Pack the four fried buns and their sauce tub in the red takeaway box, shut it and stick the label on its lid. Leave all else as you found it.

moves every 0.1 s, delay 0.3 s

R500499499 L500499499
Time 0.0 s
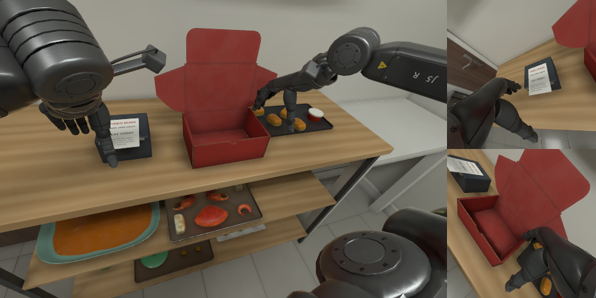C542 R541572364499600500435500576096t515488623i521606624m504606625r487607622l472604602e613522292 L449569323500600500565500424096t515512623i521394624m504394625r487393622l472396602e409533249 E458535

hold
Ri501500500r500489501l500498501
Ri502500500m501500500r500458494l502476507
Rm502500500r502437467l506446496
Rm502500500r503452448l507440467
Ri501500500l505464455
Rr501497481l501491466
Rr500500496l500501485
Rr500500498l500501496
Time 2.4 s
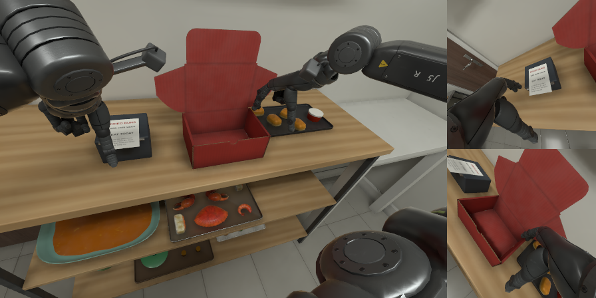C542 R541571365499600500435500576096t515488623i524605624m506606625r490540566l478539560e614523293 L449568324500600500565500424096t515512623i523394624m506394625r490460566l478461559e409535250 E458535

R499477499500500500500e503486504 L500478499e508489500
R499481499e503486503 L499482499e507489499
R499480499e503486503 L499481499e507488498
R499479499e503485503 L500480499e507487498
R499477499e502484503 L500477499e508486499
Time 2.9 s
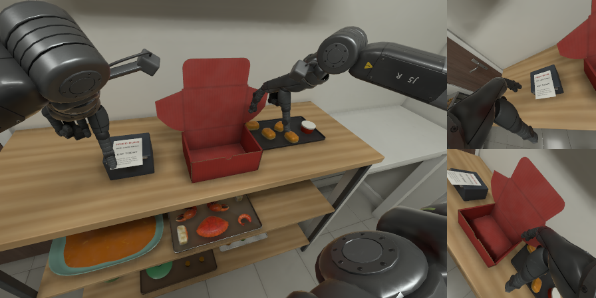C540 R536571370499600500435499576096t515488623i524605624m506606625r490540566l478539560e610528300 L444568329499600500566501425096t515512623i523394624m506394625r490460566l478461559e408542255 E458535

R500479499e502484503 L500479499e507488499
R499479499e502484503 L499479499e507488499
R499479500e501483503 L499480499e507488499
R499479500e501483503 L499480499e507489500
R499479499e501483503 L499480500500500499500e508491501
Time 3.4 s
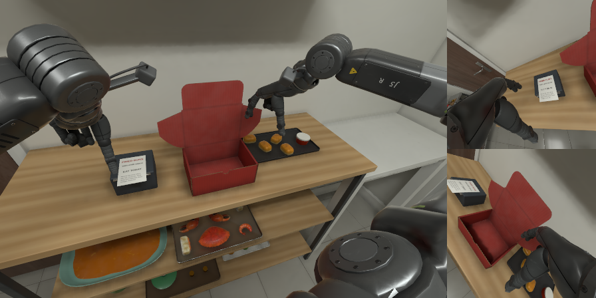C538 R532573375499600500435499576096t515488623i524605624m506606625r490540566l478539560e607533307 L440569333499600500566501425096t515512623i523394624m506394625r490460566l478461559e407548258 E458535

R499481499e501481502 L499482500e509492501
R499487500e500483502 L499488499e508497502
R498494500499500500500e500491502 L499495499e507505503
Le505507503
hold
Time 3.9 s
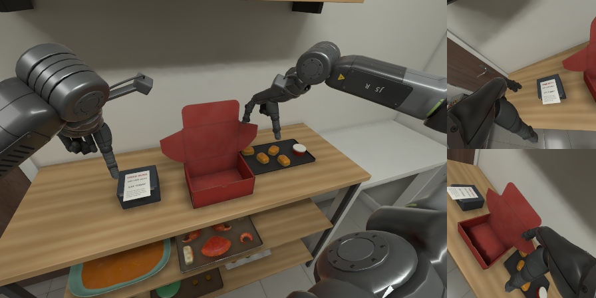C536 R528575378499600500434499575096t515488623i524605624m506606625r490540566l478539560e605536311 L437572336500600500566500425096t515512623i523394624m506394625r490460566l478461559e407556261 E458535

L499498499
R500497498 L499498498500500500500
hold
L495498493501500499500t500495501i500509501m500506500e493497495
L486499484503500497500t500489501i500514501m500511500e478495483
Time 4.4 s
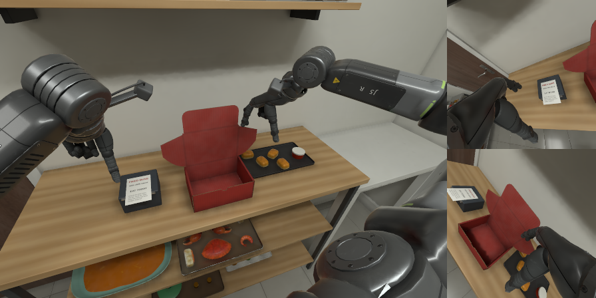C536 R528576379499600499434500575096t515488623i524605624m506606625r490540566l478539560e604537312 L436573337500600500566500425096t515512623i523394624m506394625r490460566l478461559e408559262 E458535

L475499472505500495500t500489501i501513500m500512500e462493468
L467499461507500492500t500488500i501511500m500512500e452494453
L462500455507500490500t500488500i500512500m500512500e452503445
L461499453508500490500t500488500i500513500m500512500
L462501454507500490500t500488500i500512500m500512500
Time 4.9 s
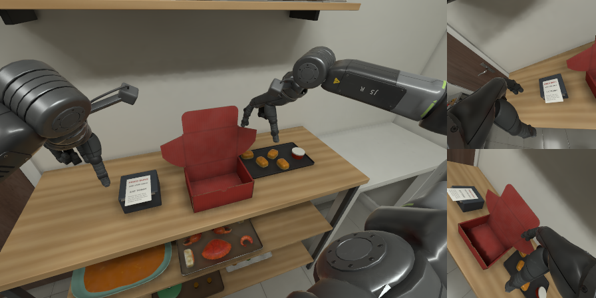C536 R528577378499600499434500575096t515488623i524605624m506606625r490540566l478539560e604537312 L430574330504600505566501425078t515501624i524410625m506406625r490460566l478461559e394558250 E458535

L462500455508500491500t500489500i500512500m500512500
L462500455508500491500t500490500i500505500m500512500
L461500455508500491500t500490500i500505500m500505500
L461500455507500490500t500497500m500505500
L461501454507500490500t500497500
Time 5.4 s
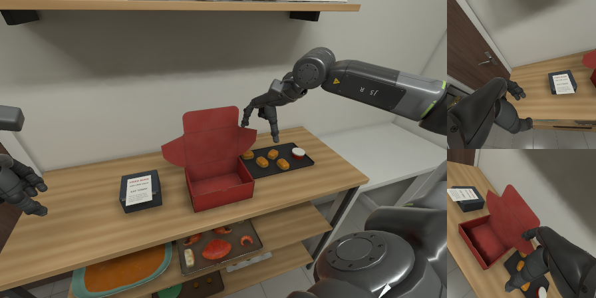C536 R528577379499600499434500575096t515488623i524605624m506606625r490540566l478539560e605537312 L412574308521596519566501425040t515482624i524429625m506426625r490460566l478461559e377568220 E458535

L462501455508500491500t500497499i500502499m500503499
L461501455508500491500t501488497i499506498m500506498r500500498l501499498
L461501455508500491500t500498500i500501500m500501500r499500500l501500500
L460502455508500490500t500494499i500503500m500503499r500500499l500500499
L465501459507500491500t499505501i500497501m500497501r500500501l500500501
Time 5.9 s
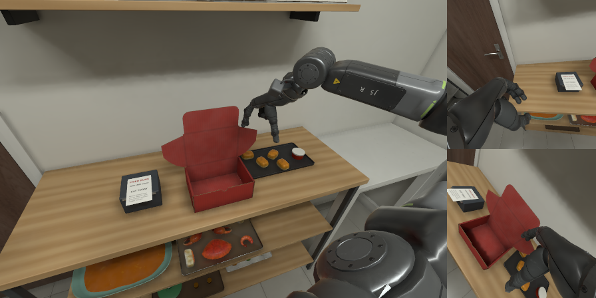C536 R528577379499600499434500575096t515488623i524605624m506606625r490540566l478539560e605537312 L393575287535588531566500425026t515474624i524434625m506433625r490460566l478461559e375574184 E458535

L470500466506500493500l500500501
L479500477504500496500
L490500490502500498500
hold
hold
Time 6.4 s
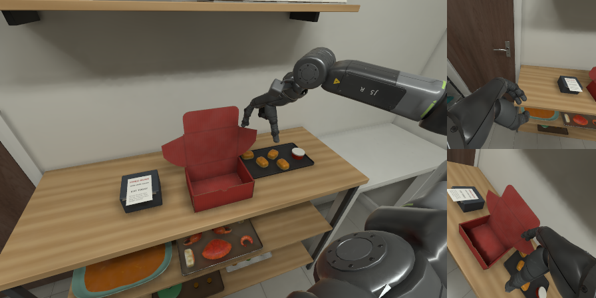C536 R528576379499600500434500575096t515488623i524605624m506606625r490540566l478539560e605537313 L377575268547578542566500425025t515473624i523434625m506433625r490460566l479461559e383568157 E458535

L499500501
R500499499
R505494495
R511490490
R514487487
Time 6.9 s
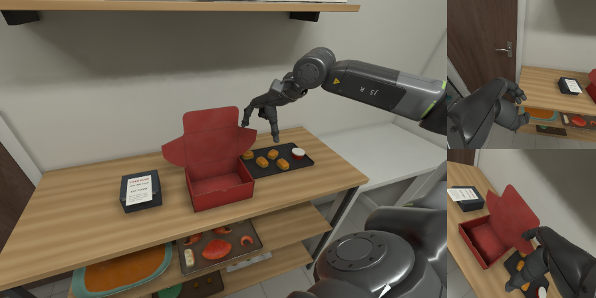C536 R528577379499600500434500575096t515488623i524605624m506606625r490540566l478539560e605537312 L375575266548577542566500425026t515474624i523433625m506433625r490460566l479461559e383567156 E458535

R514487487
R509491492
hold
hold
hold
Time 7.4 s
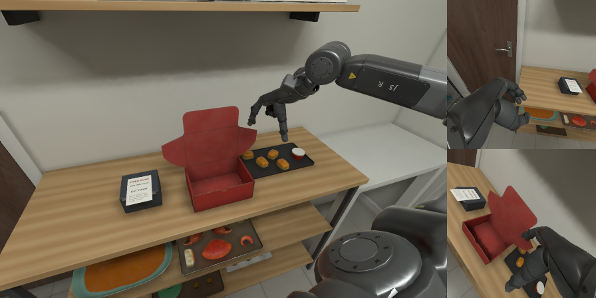C536 R534572374499600500434500576096t515488623i524605624m506606625r490540566l478539560e608532305 L375575266548577542566500425026t515474624i523433625m506433625r490460566l479461559e383567156 E458535

hold
hold
R499499500
R498499501
hold
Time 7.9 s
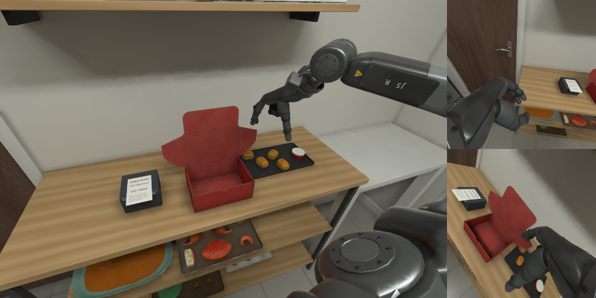C536 R534572374499600500434500575096t515488623i524605624m506606625r490540566l478539560e608532305 L375575266548577542566500425026t515474624i523433625m506433625r490460566l479461559e383567156 E458535

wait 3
R498499499
R494499498498501503500
R489499496496503506500
R483498494494504510500
R476497492491505514500e499502503
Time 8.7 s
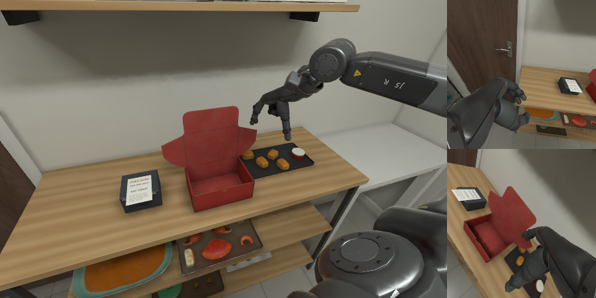C536 R533571374499600499434500576096t515488623i524605624m506606625r490540566l478539560e608532305 L375575266548577542566500425026t515474624i523433625m506433625r490460566l479461559e383567156 E458535

R471495489488506517500e498502504
R467493487484508520500e498504506
R463489485481510523500e498506507
R460485484477511526500e498507508
R459481483473512527500e497507508
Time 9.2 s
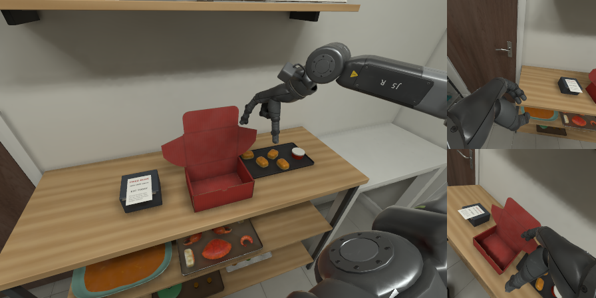C536 R522570369477596486441498581096t515488623i524605624m506606625r490540566l478539560e607534307 L375574266548577542566500425026t515474624i523433625m506433625r490460566l479461559e383567156 E458535

R459476483469513529500e497507508
R461472485465514529500e496509510
R463467488460514530500e496510511
R466464492454514530500e495511512
R470463497450514530500e495511511
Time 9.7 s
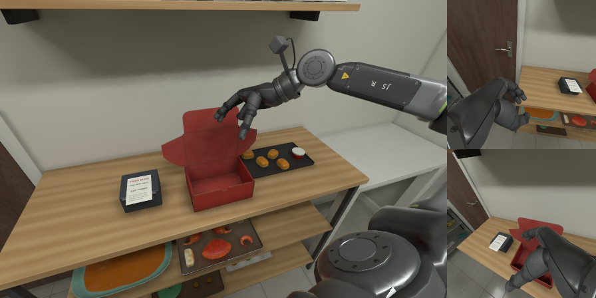C536 R501559360433562459458513590096t515488623i524605624m506606625r490540566l478539560e606537311 L375574266548577542566500425026t515474624i523433625m506433625r490460566l479461559e383567156 E458535

R475463502445514529500
R480466508441513528500
R485470514437511528500
R489478519435509527500
R492486524431508526500
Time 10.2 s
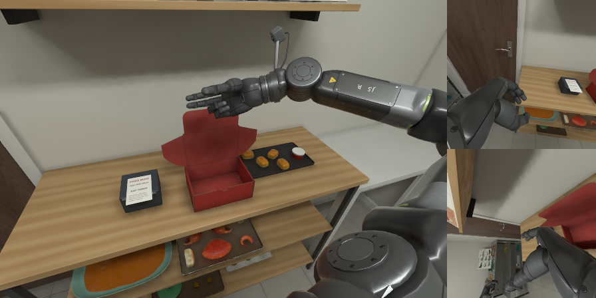C536 R485538358410481461458562566096t515488623i524605624m506606625r490540566l478539560e603543317 L375574266548577542566500425026t515474624i523433625m506433625r490460566l479461559e383567156 E458535

R495493530429508525500
R499500535429508525500
R503506541428510527500
R507513542428511527500
R507521538428511527500
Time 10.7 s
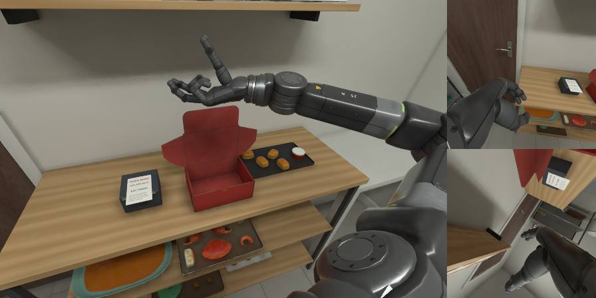C536 R482528372431436533429570488096t515488623i524605624m506606625r490540566l478539560e600550323 L375574266548577542566500425026t515474624i523433625m506433625r490460566l479461559e383567156 E458535

R505530530429510527500
R502536519430509526500
R499539509432509524500
R495540498434508521500
R493539489437508519500
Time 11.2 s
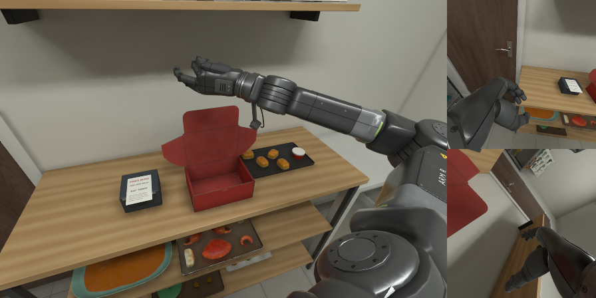C536 R486541392463498593408488463096t515488623i524605624m506606625r490540566l478539560e596557327 L375574266548577542566500425026t515474624i523433625m506433625r490460566l479461559e384567156 E458535

R491535481441508517500
R491531475444508514500
R490526472447507511500
R491521470451506508500
R492517468455506506500
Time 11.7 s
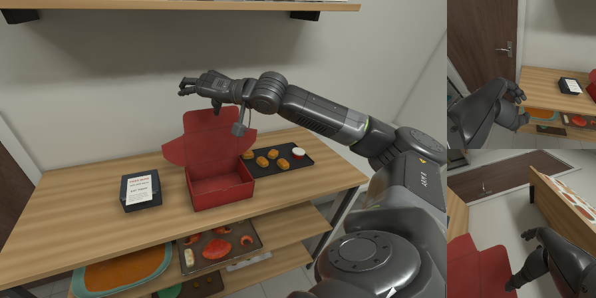C536 R483564387460574554420443520096t515488623i524605624m506606625r490540566l478539560e591564331 L375574266548577542566500425026t515474624i523433625m506433625r490460566l479461559e384567156 E458535

R494512469460505504500
R494508471464504502500
R496506474469503501500
R497504477474502500500
R498502481479502499500
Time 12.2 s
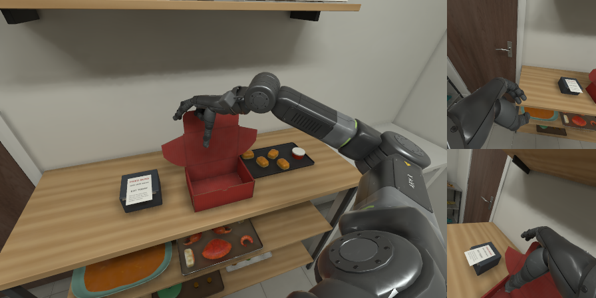C536 R479574369452587491431469565096t515488623i524605624m506606625r490540566l478539560e587567334 L375574266548577542566500425026t515474624i523433625m506433625r490460566l479461559e384567156 E458535

R498500485483501499500
R499500490488501499500
R500500494494500499500
hold
R500499499499500500500
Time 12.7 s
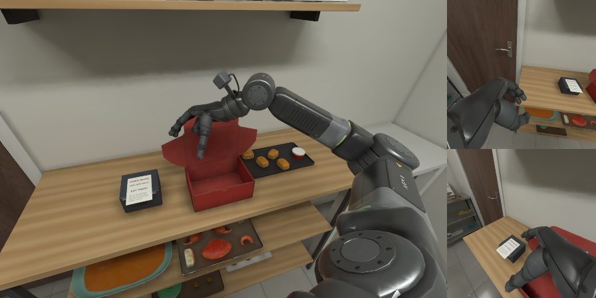C536 R477575358452578460434497575096t515488623i524605624m506606625r490540566l478539560e585569335 L375574266548577542566500425026t515474624i523433625m506433625r490460566l479461559e384567156 E458535

hold
hold
hold
hold
hold
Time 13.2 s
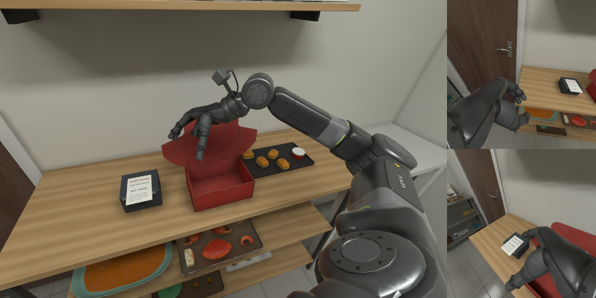C536 R477575357452576457434500575096t515488623i524605624m506606625r490540566l478539560e585569335 L375574266548577542566500425026t515474624i523433625m506433625r490460566l479461559e384567156 E458535

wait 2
B500497498
B500490491
B500478481
B500467471
B499457462
B498449455
B498442450
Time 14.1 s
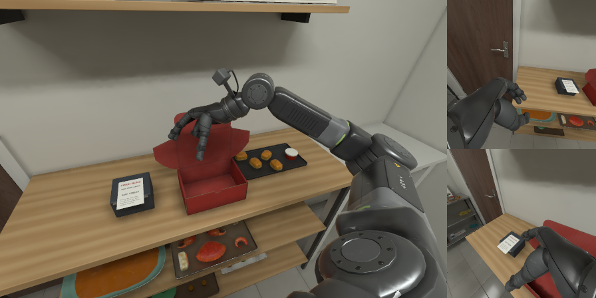C536 R478575357452577457434500575096t515488623i524605624m506606625r490540566l478539560e587569336 L376575267548576543566500425026t515474624i523433625m506433625r490460566l479461559e385568158 E458535

B498439448
B498438446
B497441447
B498444450
R500498497501500500500 B498449456
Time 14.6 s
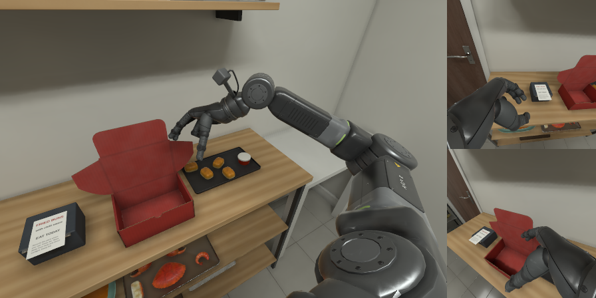C536 R477575357452576457434501575096t515488623i524605624m506606625r490540566l478539560e585569334 L375575266548577542566500425026t515474624i523433625m506433625r490460566l479461559e384567155 E458535

B499457463
B499467471
B500479481
B500490491
hold
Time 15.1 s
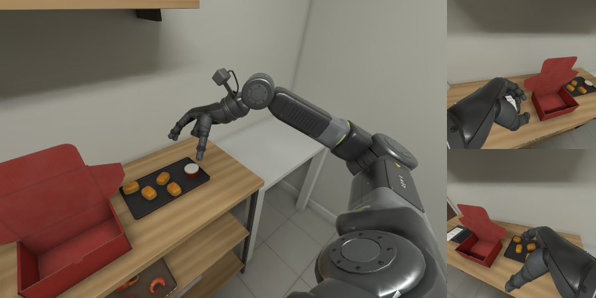C536 R477575356452576457434500575096t515488623i524605624m506606625r490540566l478539560e584569334 L375574266548577542566500425026t515474624i523433625m506433625r490460566l479461559e382567154 E458535

hold
hold
hold
hold
hold
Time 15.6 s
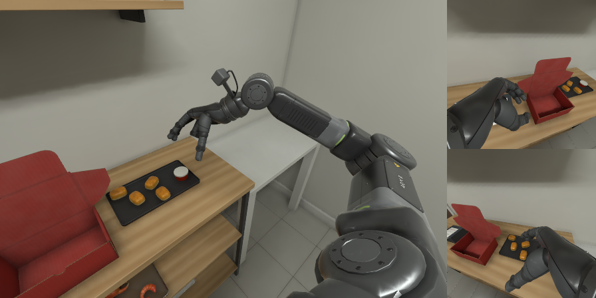C536 R477575357452577458434500575096t515488623i524605624m506606625r490540566l478539560e586569335 L375575266548577542566500425026t515474624i523433625m506433625r490460566l479461559e384567156 E458535

hold
hold
E501500
E514504
E541511
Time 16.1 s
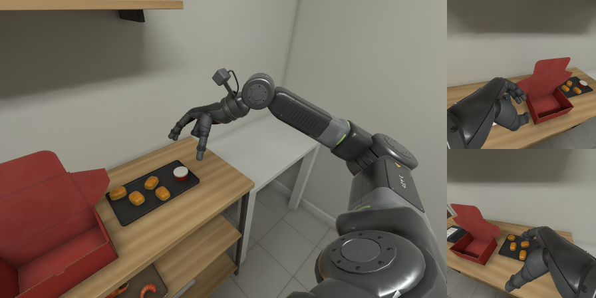C536 R477575357452577458434500575096t515488623i524605624m506606625r490540566l478539560e585569335 L375574266548577542566500425026t515474624i523433625m506433625r490460566l479461559e384567156 E458535

E576520
E605527
E621531
E617530
E595524
